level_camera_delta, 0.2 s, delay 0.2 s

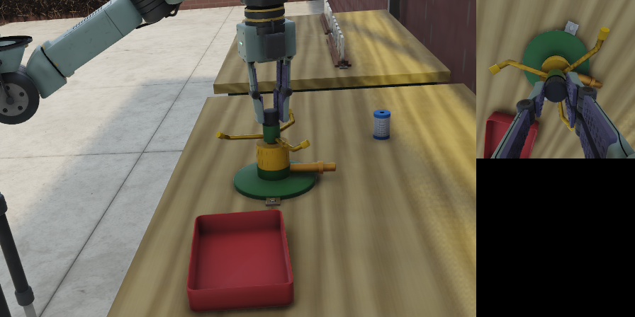R 30 296 851, 0 100 0, 96 0 28, 26. Base. Camera 431, -3 41 91, 100 8 0

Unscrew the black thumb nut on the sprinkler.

R500500500500500499515
